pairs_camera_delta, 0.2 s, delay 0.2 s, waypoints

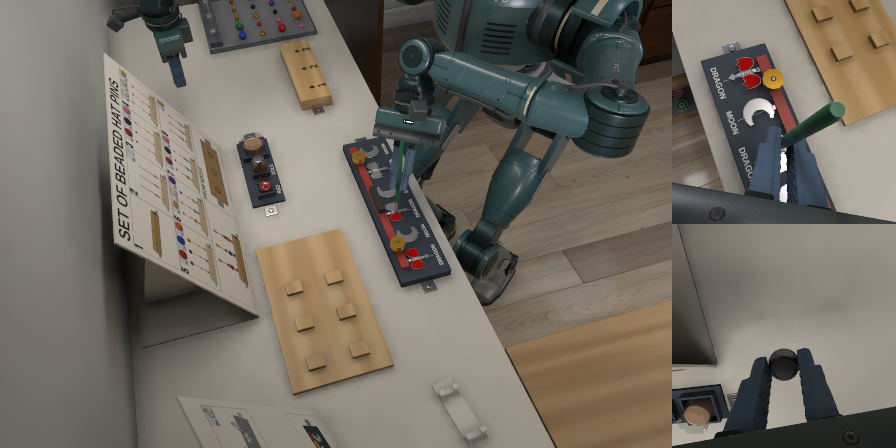R -319 -299 1183, 2 63 78, -37 -72 59, 24. L 108 -71 1005, -15 94 29, -96 -21 21, 7. Base. Camera 843, -3 -63 -78

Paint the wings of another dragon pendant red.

R: position x=+0 y=+1 z=+0 grip=-6 | L: position x=-9 y=+1 z=-4 rotation rx=+0.0 ry=+0.0 rz=+0.6 grip=-7 | base forward=+0 left=-1 turn_left=+0.0
